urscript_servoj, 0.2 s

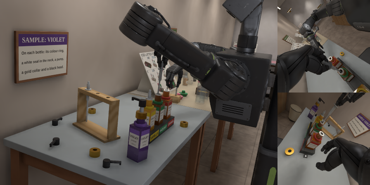R joints 110 82 -101 136 106 -58 -14, 364 -198 971, 0 0 -100, 41 91 0, 37, tips 13 15 104, 20 64 105, 5 64 105, -9 34 56, -18 33 50. L joints 124 37 -98 114 137 -57 -29, 364 1 1090, -1 -1 -100, 16 99 -2, 5, tips 13 -30 104, 20 -49 105, 5 -45 105, -8 -36 47, -18 -35 42. Torso joints 644. Base. Camera -52 1079 1249, 41 -88 -24, -89 -44 9
servoj([1.9163, 1.4263, -1.7587, 2.3747, 1.8547, -1.0073, -0.2377]) # right
rq_move(139) # right
set_thumb([0.013, 0.015, 0.104]) # right
set_index([0.020, 0.064, 0.105]) # right
set_middle([0.005, 0.064, 0.105]) # right
set_ring([-0.009, 0.034, 0.056]) # right
set_little([-0.018, 0.033, 0.050]) # right
servoj([2.1589, 0.6489, -1.7114, 1.9845, 2.3928, -0.9958, -0.5105]) # left
rq_move(240) # left
set_thumb([0.013, -0.030, 0.104]) # left
set_index([0.020, -0.049, 0.105]) # left
set_middle([0.005, -0.045, 0.105]) # left
set_ring([-0.008, -0.036, 0.047]) # left
set_little([-0.018, -0.035, 0.042]) # left
set_torso([0.644])
set_base([0.000, 0.000, 0.0000])

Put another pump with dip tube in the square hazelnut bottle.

servoj([1.9148, 1.4269, -1.7600, 2.3754, 1.8526, -1.0057, -0.2381]) # right
servoj([2.1060, 0.6661, -1.7844, 2.0569, 2.3236, -0.8901, -0.5253]) # left
rq_move(255) # left
set_thumb([0.015, -0.038, 0.101]) # left
set_index([0.019, -0.041, 0.102]) # left
set_middle([0.005, -0.043, 0.104]) # left
set_ring([-0.008, -0.037, 0.047]) # left
set_little([-0.018, -0.034, 0.043]) # left
set_base([0.000, 0.000, -0.0002])
